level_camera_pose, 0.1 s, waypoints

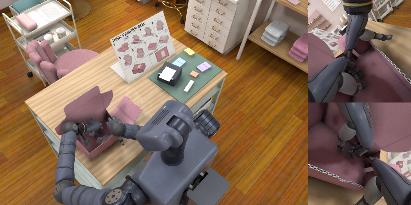R -163 1369 778, 20 98 4, -52 7 85, 96, tips 15 -33 110, 21 126 111, 7 127 111, -14 127 108, -30 122 87. L -265 1373 777, 8 99 9, -71 12 -70, 12, tips 15 -33 125, 21 -61 125, 4 -60 126, -13 -61 122, -27 -63 109. Base. Camera 2233, 2 81 59, 100 -3 0
R459842444520598504448507585096t500500500i500500500m500500500r500500500l500500500 L434843444508599509429512430012t500500500i500500500m500500500r500500500l500500500 B500500500

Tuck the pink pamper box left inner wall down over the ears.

R459841446514599503449504586096i500500501m492498501r502500500l500499501 L434844444509599508429512430014t499502501r500499500l500499500
